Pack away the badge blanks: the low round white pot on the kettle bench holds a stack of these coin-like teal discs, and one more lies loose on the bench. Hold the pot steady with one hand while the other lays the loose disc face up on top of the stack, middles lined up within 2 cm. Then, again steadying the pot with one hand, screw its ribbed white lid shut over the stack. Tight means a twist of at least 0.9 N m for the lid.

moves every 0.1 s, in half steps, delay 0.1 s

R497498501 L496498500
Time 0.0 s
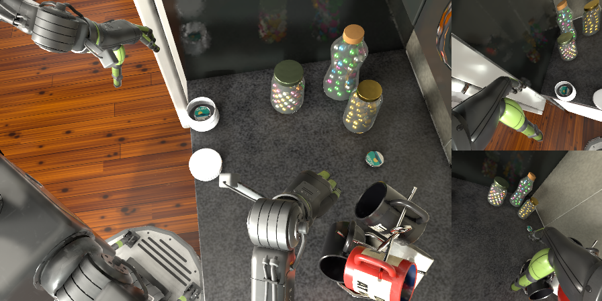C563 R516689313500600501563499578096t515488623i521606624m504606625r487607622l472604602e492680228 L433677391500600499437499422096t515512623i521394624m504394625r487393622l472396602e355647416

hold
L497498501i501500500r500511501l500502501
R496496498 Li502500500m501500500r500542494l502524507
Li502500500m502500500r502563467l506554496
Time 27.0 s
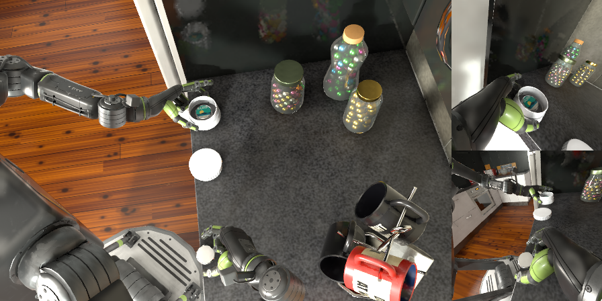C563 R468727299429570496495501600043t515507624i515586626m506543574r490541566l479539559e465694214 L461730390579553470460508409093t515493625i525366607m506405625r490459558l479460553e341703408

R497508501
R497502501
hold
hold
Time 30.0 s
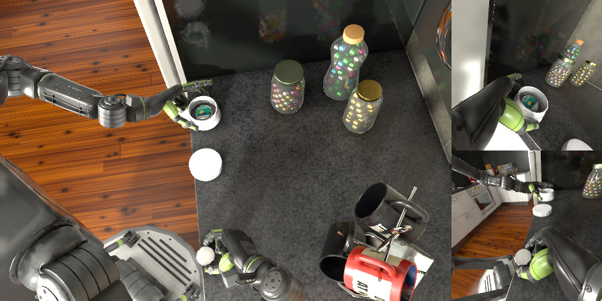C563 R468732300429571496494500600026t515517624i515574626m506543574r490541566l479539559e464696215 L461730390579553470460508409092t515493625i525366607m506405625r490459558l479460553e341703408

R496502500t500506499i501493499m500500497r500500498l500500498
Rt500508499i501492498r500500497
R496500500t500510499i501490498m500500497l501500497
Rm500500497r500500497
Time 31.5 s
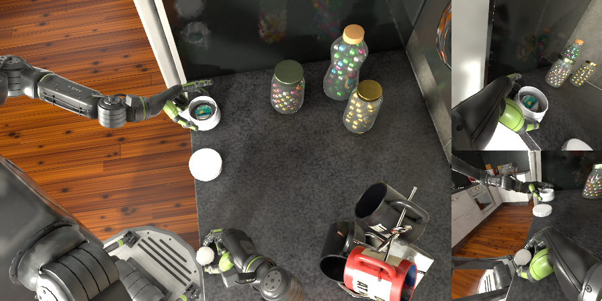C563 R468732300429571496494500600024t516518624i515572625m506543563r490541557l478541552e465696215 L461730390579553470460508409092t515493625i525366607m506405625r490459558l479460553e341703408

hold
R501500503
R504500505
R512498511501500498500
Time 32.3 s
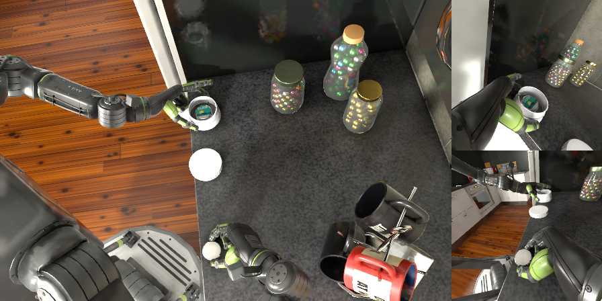C563 R473731304434575496493499600022t515520624i515570625m506545563r490542556l478542551e471695219 L461730390579553470460508409093t515493625i525366607m506405625r490459558l479460553e341703408

R521480541505490457500t500503500i500498500m500499503r500500503
R522476544508488452500t500504500i500497500m500500503l501499503
R522476544510488448500t500504500i500496500m500500502r500500501l500500501
R522478544510488448500i500498500m500499509r500498507l500498507
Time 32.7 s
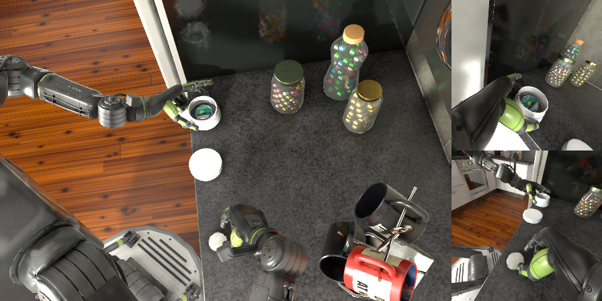C563 R479728312457590495486499599016t515524624i515567625m506544565r490542559l479541553e477691222 L461730390579553470460508409092t515493625i525366607m506405625r490459558l479460553e341703408

R513486527506492467500t500503501i500497501
R501494510t500503501
R496498500503500499500t500504500i500496500
R496498498t500506500i501494500
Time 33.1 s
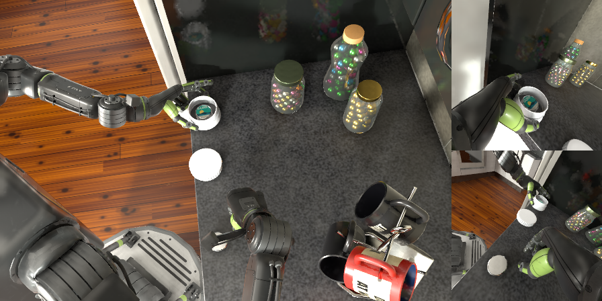C563 R483726318480598497480499598010t515528625i516563626m506543574r490540565l478538560e481688224 L461730391579553470460508409093t515493625i525366607m506405625r490459558l479460553e341703408

Rt500506500i501494500
Rt500505500i501494500
Rt499505500i500494500
Rt499505500i500494500
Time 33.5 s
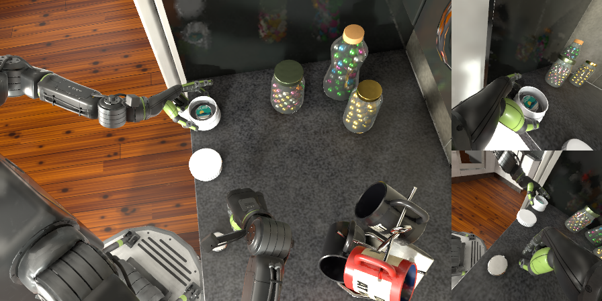C563 R483726318480598498480498598000t515535625i517556626m506543574r490540566l478539560e481688224 L461730390579553470460508409092t515493625i525366607m506405625r490459558l479460553e341703408

Rt500505500i500495499
Rt500501500i500501500
Rt500487502i499514503
Rt499470502i497536503
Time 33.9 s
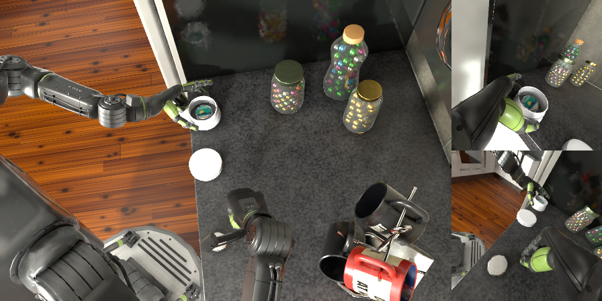C563 R483726318480598498480498598000t515538625i517551625m506543574r490540566l478539560e481688224 L461730390579553470460508409092t515493625i525366607m506405625r490459558l479460553e341703408

Rt501459500i499546500
Rt501467497i500539495
Rt501477495
Rt500488497i500511497
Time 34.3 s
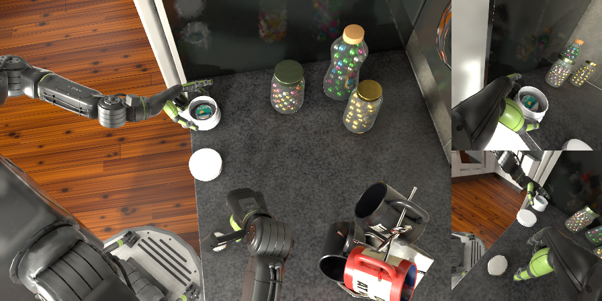C563 R483726318480598498480498598059t515497625i515597626m506543574r490540566l478539560e481688224 L461730390579553470460508409092t515493625i525366607m506405625r490459558l479460553e341703408

hold
hold
hold
R495498497499500502500t500502501i500498501
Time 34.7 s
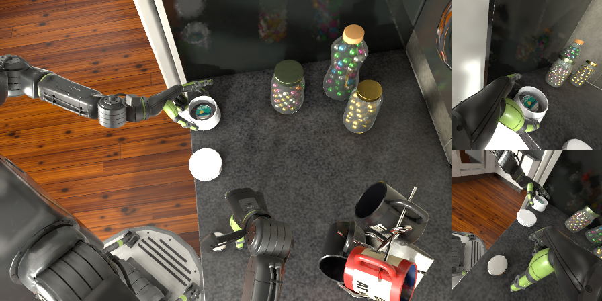C563 R483726318480598498480498598071t515488623i515605624m506543574r490540566l478539560e481688224 L461730390579553470460508409092t515493625i525366607m506405625r490459558l479460553e341703408

R490498493500502504500t500512501i500488501
R485500485497504510500
R481500481497504514500t500513501i500487496
R477500476496506516500i500488487
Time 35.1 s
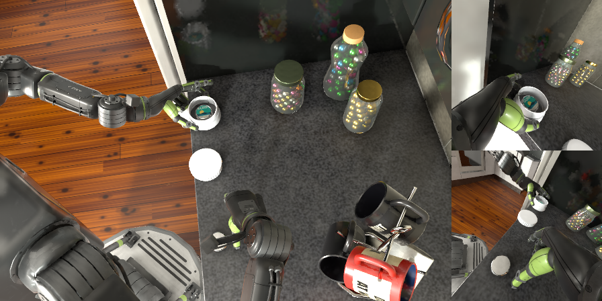C563 R481726316475597497482498598054t515499626i515593625m506543574r490540566l478539560e478690222 L461730390579553470460508409093t515493625i525366607m506405625r490459558l479460553e341703408

R472502471494508520500t500503497i501487483
R472502471496506520500t500506493i500496492
R474502472497506519500t500510485i500498494
R478502477496506516500t501511491i500499500l501501499
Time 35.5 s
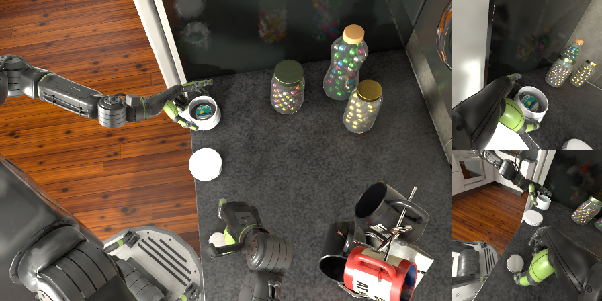C563 R476727311463593496486499599041t516506623i516579610m506543574r490540566l478539560e474692219 L461730390579553470460508409092t515493625i525366607m506405625r490459558l479460553e341703408

R482500483496504512500t500504502i501494496m500500497r500500498l501501498
R489500492496502507500t500499502i500499499m500501500r500500501l501500500
R493500496498500504500t500501493i500501500m500500501r500500501
R496498498t499502494i500500499m500500501r500500501l500500501
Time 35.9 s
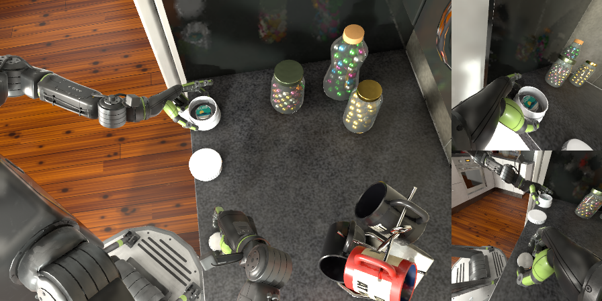C563 R472727307454589495490500599031t516514616i516577608m506544573r490540566l479539559e469694217 L461730390579553470460508409093t515493625i525366607m506405625r490459558l479460553e341703408

Rt499499495i500501499
Rt499499500i500499499
Rt501500497i500502501
Rt501501497
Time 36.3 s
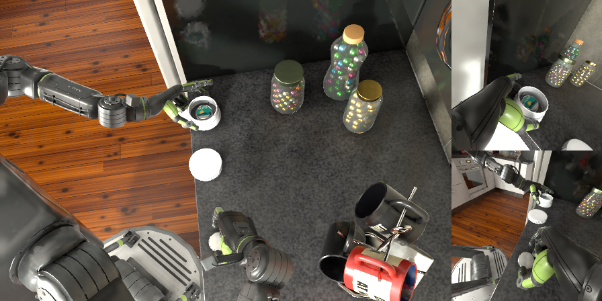C563 R472727307453588495489500599031t515515610i516577607m506543574r490540566l479539560e469694217 L461730390579553470460508409092t515493625i525366607m506405625r490459558l479460553e341703408

hold
Rt500500499
hold
hold
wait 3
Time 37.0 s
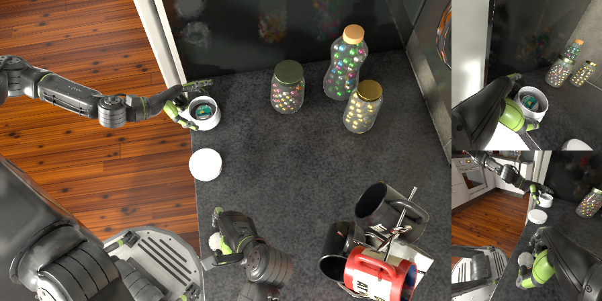C563 R472727307453588495489500599031t516515607i516579608m506543574r490540566l479539560e469694217 L461730390579553470460508409092t515493625i525366607m506405625r490459558l479460553e341703408

R497502501
R497504501
R497508501
R497514501
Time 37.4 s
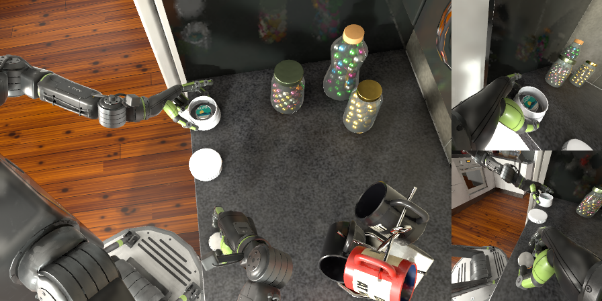C563 R472728307453588495489500599031t516515607i516579608m506543574r490540566l479539560e469694217 L461730390579553470460508409092t515493625i525366607m506405625r490459558l479460553e341703408

R497516501
R496514503
R496510503
R497506501
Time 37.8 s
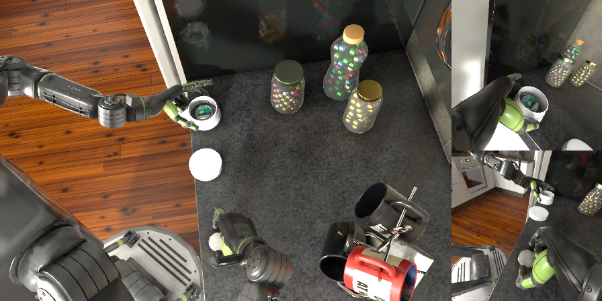C563 R472732307453588495489500599031t516515607i516579608m506543574r490540566l479539560e469695217 L461730390579553470460508409092t515493625i525366607m506405625r490459558l479460553e341703408

hold
hold
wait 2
R497500501
R497502501
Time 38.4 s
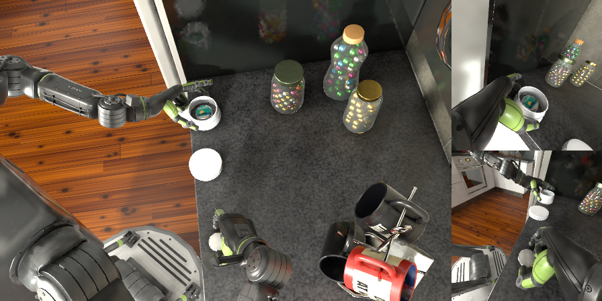C563 R472732307453588495489500599031t516515607i516579608m506543574r490540566l479539560e469695217 L461730390579553470460508409092t515493625i525366607m506405625r490459558l479460553e341703408

R497506501
R498506499
R498506499
R497508501
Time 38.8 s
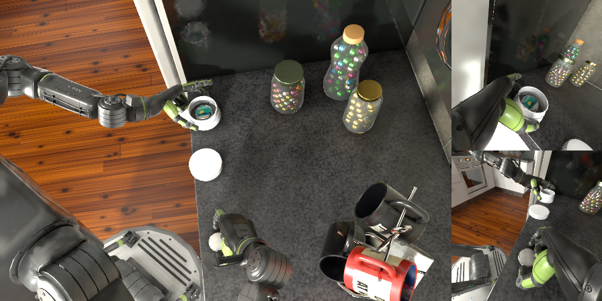C563 R472734307453588495489500599031t516515607i516579608m506543574r490540566l479539560e469696217 L461730390579553470460508409092t515493625i525366607m506405625r490459558l479460553e341703408

R497508501
R497506501
R497506501
R498508499
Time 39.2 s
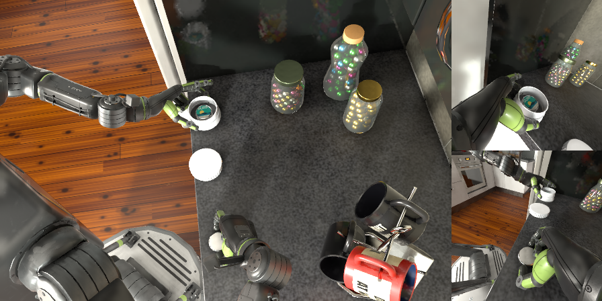C563 R472736307453588495489500599031t516515607i516579608m506543574r490540566l479539560e468696218 L461730390579553470460508409092t515493625i525366607m506405625r490459558l479460553e341703408

R498498499m500500501
Rt498500500i499500500
Rt499500500
hold
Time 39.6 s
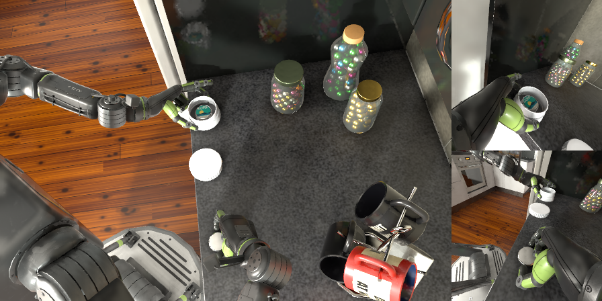C563 R472736307454588495489500599031t516515607i516579608m506543574r490540566l479539560e468696218 L461730390579553470460508409092t515493625i525366607m506405625r490459558l479460553e341703408

hold
hold
Rt500505499i500495500
hold
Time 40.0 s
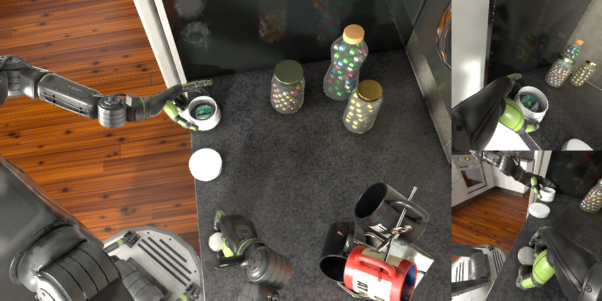C563 R472736307454588495489500599029t516516607i516577608m506543574r490540566l479539560e468696218 L461730390579553470460508409092t515493625i525366607m506405625r490459558l479460553e341703408

Ri501495500
Rt500499500i500499500
R496500500t500502500i500498499m500500499r500500499l500500499
Rt501505499i501495498m500500497r500500497l500500497
Rm500500497l501500497
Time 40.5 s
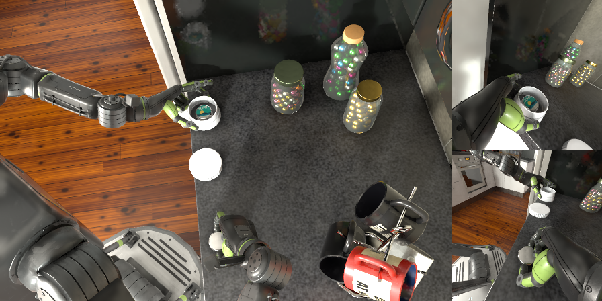C563 R472736307454588495489500599025t516519606i516574607m506543574r490540565l478539559e468696218 L461730390579553470460508409092t515493625i525366607m506405625r490459558l479460553e341703408

Rm500500497r500500497
Rt500504499m500500497r500500497l501501497
R498500499m500500497
Rm500500497r500500497
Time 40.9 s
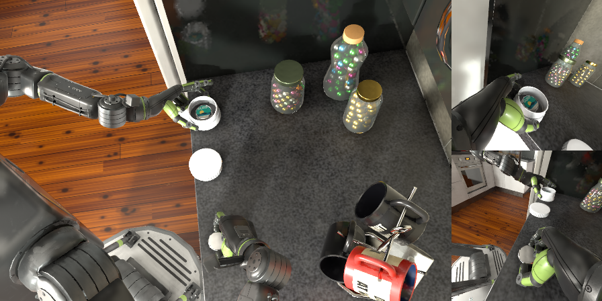C563 R472736307454588495489500599024t517520606i517574607m506544569r490540561l479540555e468696218 L461730390579553470460508409092t515493625i525366607m506405625r490459558l479460553e341703408

Rm500500497r500501497l500500498
R497500501
Rm500500497r500501497l500501498
hold
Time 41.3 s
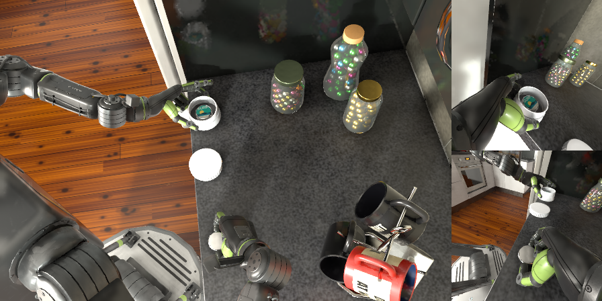C563 R472736307454588495489500599024t517520606i517574607m506544566r490541559l479540553e468696218 L461730390579553470460508409092t515493625i525366607m506405625r490459558l479460553e341703408

hold
Rm500501498r500501499l500501499
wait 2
Rr499501499
R498500499500502500500
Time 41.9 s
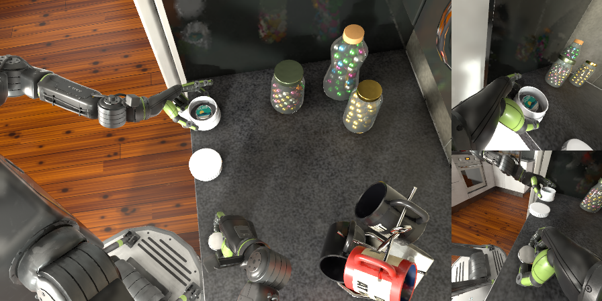C563 R472736307454588495489500599024t517520606i517574607m506545563r490542556l478542551e468696218 L461730390579553470460508409092t515493625i525366607m506405625r490459558l479460553e341703408

hold
R497500501500500500500
hold
hold
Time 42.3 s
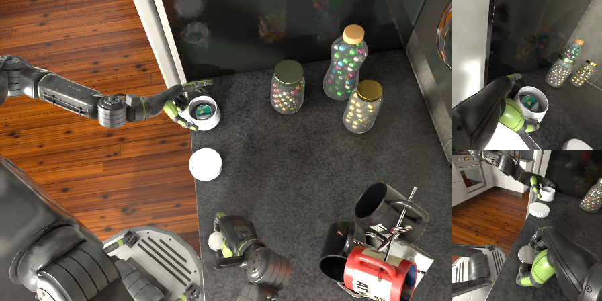C563 R472736307453588495490500600024t517520606i517574607m506545563r489543556l478542551e468697218 L461730390579553470460508409092t515493625i525366607m506405625r490459558l479460553e341703408

hold
hold
R497492501
R498486499
R498488499
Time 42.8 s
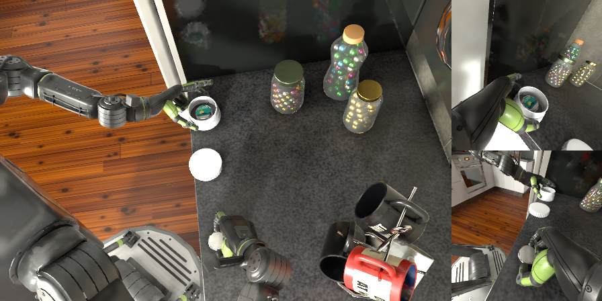C563 R472735307453588495490500599024t517520606i517574607m506545563r489543556l478542551e468696217 L461730390579553470460508409092t515493625i525366607m506405625r490459558l479460553e341703408

hold
hold
hold
hold
hold
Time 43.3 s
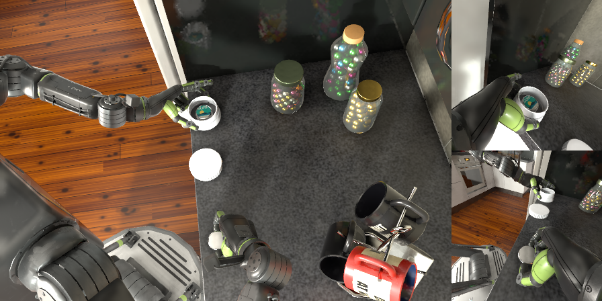C563 R472735307453588495490500599024t517520606i517574607m506545563r489543556l478542551e468696217 L461730390579553470460508409092t516493625i525366607m506405625r490459558l479460553e341703408

R503496504499500497500
R507492508500500496500
R515490515500498491500
R521488520503496486500
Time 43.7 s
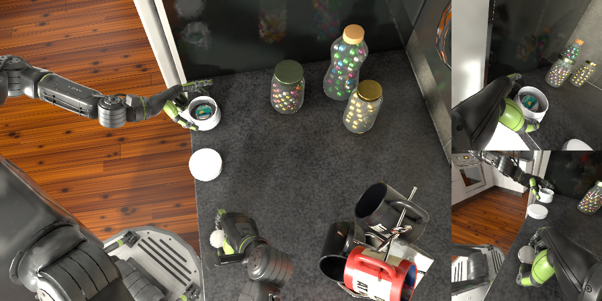C563 R473734308455589495490500599024t517520606i517574607m506545563r489543556l478542551e469696218 L461730390579553470460508409092t515493625i525366607m506405625r490459558l479460553e341703408

R526486528504494480500
R528486533504492475500
R527486538504490471500
R526486541508490468500
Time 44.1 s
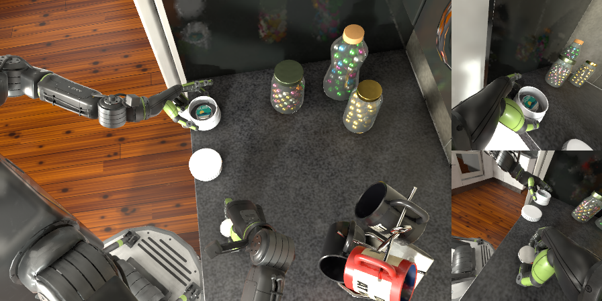C563 R480732315470595495484500599024t517520606i517574607m506545563r489543556l478542551e476693222 L461730390579553470460508409092t516493625i525366607m506405625r490459558l479460553e341703408

R526488541509488466500
R524490540509486466500
R521490541509486466500
R521490541511486467500
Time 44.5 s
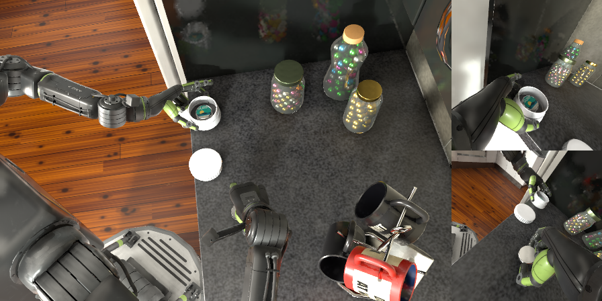C563 R488730325498600500474500596024t517520606i517574607m506545563r489543556l478542551e484691229 L461730390579553470460508409092t516493625i525366607m506405625r490459558l479460553e341703408

R519492540514484469500
R517494541516484470500
R517494541516484470500
R518494539516482470500
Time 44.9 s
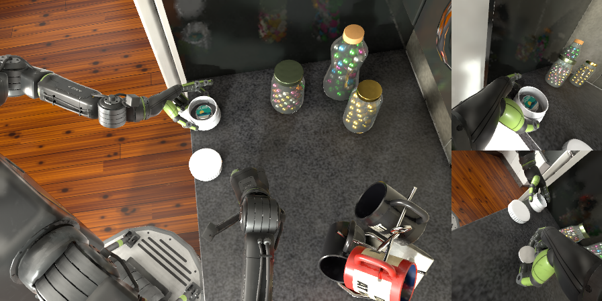C563 R493729334520597511462497592024t517520606i517574607m506545563r489543556l478542551e486694234 L461730390579553470460508409092t515493625i525366607m506405625r490459558l479460553e341703408

R518496539517482473500
R518496539517482473500
R518496539518482471500
R518496539518482471500
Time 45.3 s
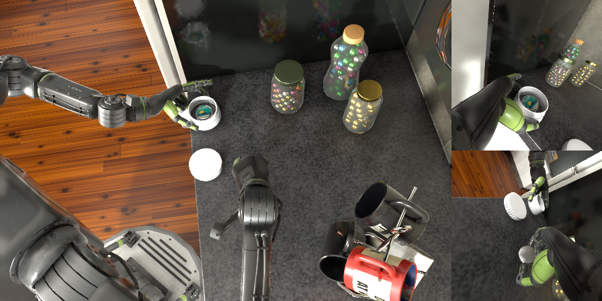C563 R498728343537589527449496586024t517520606i517574607m506545563r489543556l478542551e485698238 L461730390579553470460508409092t516493625i525366607m506405625r490459558l479460553e341703408

R518496539517482473500
R518496539515482472500
R519498537516484470500
R519498537518484471500
